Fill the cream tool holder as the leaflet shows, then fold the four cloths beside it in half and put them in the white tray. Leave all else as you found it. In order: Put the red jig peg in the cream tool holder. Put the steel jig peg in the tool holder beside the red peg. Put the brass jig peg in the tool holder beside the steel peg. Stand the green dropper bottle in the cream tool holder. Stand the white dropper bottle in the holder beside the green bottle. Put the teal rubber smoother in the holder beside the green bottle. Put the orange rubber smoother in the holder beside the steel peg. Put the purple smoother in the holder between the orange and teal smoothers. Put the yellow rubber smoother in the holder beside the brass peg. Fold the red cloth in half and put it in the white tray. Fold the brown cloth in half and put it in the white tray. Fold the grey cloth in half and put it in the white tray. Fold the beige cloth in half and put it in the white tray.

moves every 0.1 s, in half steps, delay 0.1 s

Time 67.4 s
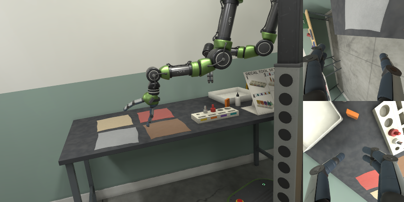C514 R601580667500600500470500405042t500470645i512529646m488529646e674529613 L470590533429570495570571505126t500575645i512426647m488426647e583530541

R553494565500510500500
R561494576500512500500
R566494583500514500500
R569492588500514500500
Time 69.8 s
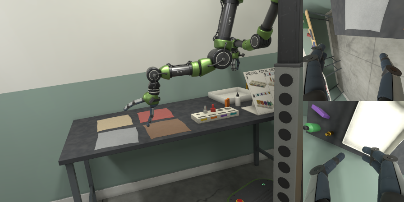C514 R678576745500600499428499431041t500470645i512529646m488528646e686519649 L470590533429570495570571505126t500575645i512426647m488426647e583530541

R599502549502516500500t500500501i500500501m500501500
R593502546500514498500
R584500540500514498500t500499500
R566498530
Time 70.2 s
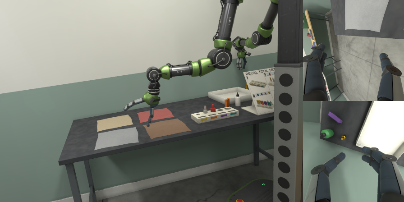C514 R695577754499600499421499439040t500471646i512528647m488528647e691514657 L470590533429570495570571505126t500575645i512426647m488426647e583530541

R547498521502508500500
R528498511i500500499
hold
hold
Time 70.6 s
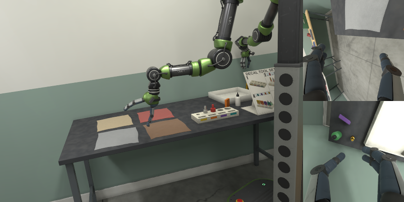C514 R704577759499600500418499443040t500471645i512528647m488528647e694510663 L470590533429570495570571505126t500575645i512426647m488426647e583530541

hold
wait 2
R500500498
R500504498
R500512498e499508504 L500498498e500512500
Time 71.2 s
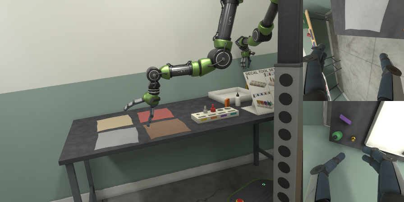C514 R705577759500600500418500443040t500471645i512528646m488528647e695510663 L470590533429570495570571505126t500575645i512426647m488426647e583530541

R500518498e499518504 Le500522500
R500526498e499530504 Le502532500
R500532498e499534504 L502496498e502538500
R502538498e499538504 Le500542500
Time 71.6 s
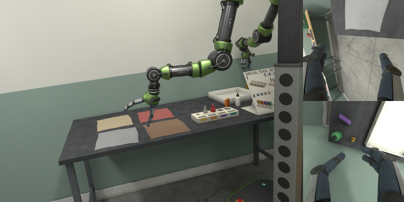C514 R704580759500600500418500443040t500471645i512528646m488528647e695512663 L470590533429570495570571505126t500575645i512426647m488426647e583533541

R502542498e499542504 Le500546500
R502546498e499546504 L500498498e498548500
R500550498e499548504 Le496550499
R500550498e499548504 Le494550501
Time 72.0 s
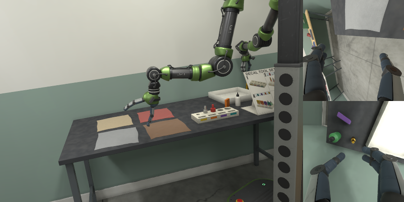C514 R705588759500600500418500443040t500471645i512528646m488528647e695520663 L470590533429570495570571505126t500575645i512426647m488426647e583540541

R500550498e499548504 Le494550501
R500548498e499548504 Le494550501
R500548498e500548502 Le492550501
R502544498e500548502 L500500498e490548500
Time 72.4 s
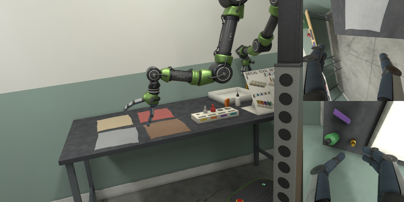C514 R704597759500600500418500443040t500471645i512528646m488528647e695529663 L470590533429570495570571505126t500575645i512426647m488426647e583549541

R502538498e500542502 Le490542500
R502532498e500534502 L500500498e492534501
R500526498e499526504 Le494526501
R501520496e499518504
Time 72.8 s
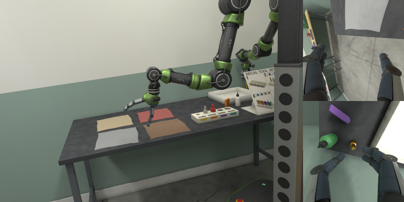C514 R705604759500600500418500443040t500471645i512528646m488528647e695537663 L470590533429570495570571505126t500575645i512426647m488426647e581556541

R501512496e499512504
hold
hold
hold
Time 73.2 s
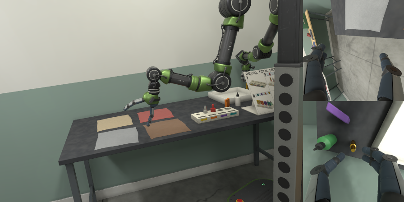C514 R705607759500600500418500443040t500471645i512528646m488528647e695540663 L470590533429570495570571505126t500575645i512426647m488426647e581559541

R502512498
R505526497m500499500
R507538497t500504499i500497499m500497499
R505544497t500502500i500498500m500498500
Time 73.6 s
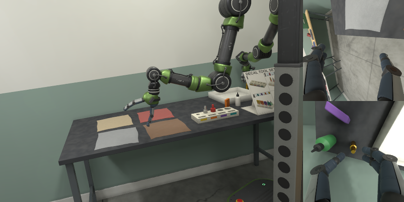C514 R705610758500600500418500443040t500471645i512528646m488528647e695539663 L470590533429570495570571505126t500575645i512426647m488426647e581559541

R505546497t500503500i500498500m500497500
R503548496t500500501m500499501
R503542496500500498500t500502500i500498500m500498500
R500534498t500499501i500500501m500501500
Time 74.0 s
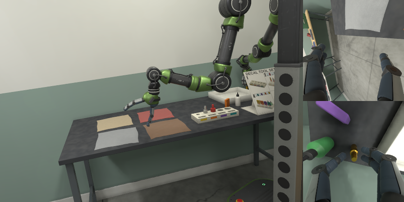C514 R705618758500600500418500443035t500473645i512526646m488526647e695538665 L470590533429570495570571505126t500575645i512426647m488426647e581559541

Rt500499500m500501500
R500508498t500499500m500501500
hold
hold
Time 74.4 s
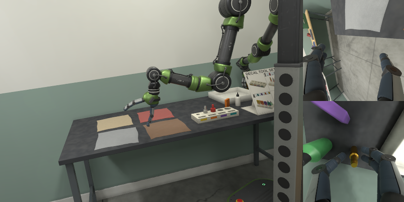C514 R705621758500600500418500443036t500473645i512526647m488526647e695536667 L470590533429570495570571505126t500575645i512426647m488426647e581559541

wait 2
Rt500504500i500495500m500495500
Rt500505500i500494500
Rt500505500i500494500m500495500
Rt500505500i500494500m500495500
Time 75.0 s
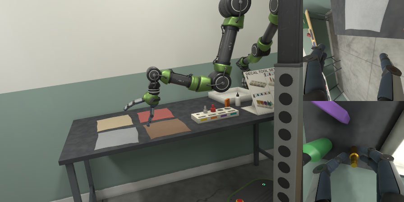C514 R705621758500600500418500443028t500477645i512522647m488522647e695536667 L470590533429570495570571505126t500575645i512426647m488426647e581559541

Rt500505500i500494500m500495500
Rt500505500i500494500m500495500
Rt500505500i500494500m500495500
Rt500505500i500494500m500495500
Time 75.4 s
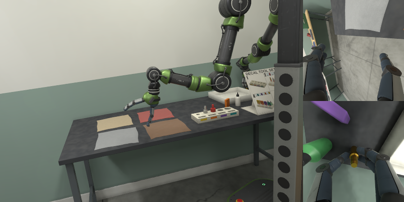C514 R705621758500600500418500443016t500482646i512515647m488517647e695536667 L470590533429570495570571505126t500575645i512426647m488426647e581559541

Rt500501500i500498500m500499500
Rt500505498i500496498m500496498
Rt500510495i500492496m500492496
Rt500513494i500490495m500490496
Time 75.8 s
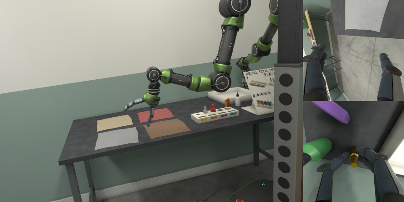C514 R705621758500600500418500443013t500483646i512513647m488515647e695536667 L470590533429570495570571505126t500575645i512426647m488426647e581559541

hold
Rm500490496
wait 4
R500496498
hold
hold
R501494496 L500502498
R501488496e500490502 Le502492500
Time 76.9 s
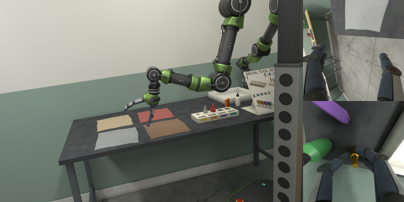C514 R705621758500600500418500443011t500485645i512512646m488515646e694536667 L470590533429570495570571505126t500575645i512426647m488426647e581559541

R501478496e500480502 Le504484501
R500468498e499466504 Le506472501
R500462498e499460504 Le506466501
R500454498e499454504 Le506460501
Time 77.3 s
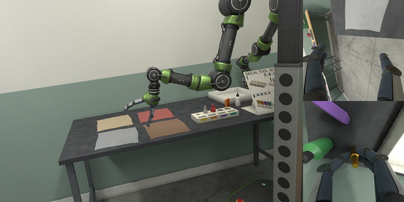C514 R705619758500600500418500443011t500485645i512512646m488515646e694534667 L470590533429570495570571505126t500575645i512426647m488426647e581557541

R500450498e499452504 Le506456501
R500450498e499450504 Le506456501
R501454496e499452504 Le504458501
R501460496e499458504 Le504462501
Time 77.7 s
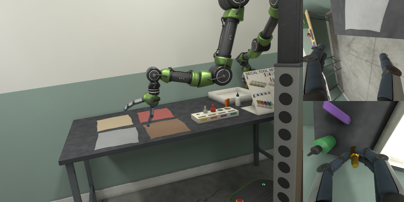C514 R705611758500600500418500443011t500485645i512512646m488515646e694526667 L470590533429570495570571505126t500575645i512426647m488426647e582549541

R501468496e499466504 L502498498e502470500
R500478498e499476504 Le502480500
hold
hold
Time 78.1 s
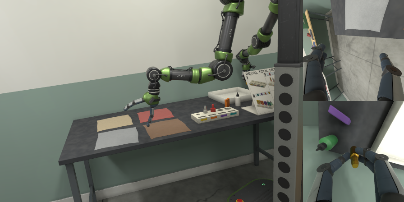C514 R705606758500600500418500443011t500485645i512512646m488515646e694520667 L470590533429570495570571505126t500575645i512426647m488426647e583544541

hold
R501476496
R497454493
R486432487
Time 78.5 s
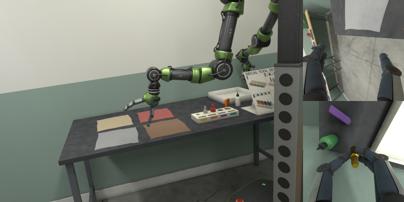C514 R705604758500600500418500443011t500485645i512512646m488515646e694520666 L470590533429570495570571505126t500575645i512426647m488426647e583543541

R469420482500496502500
R442430473500492502500
R417444466500486502500
R397462461500484500500
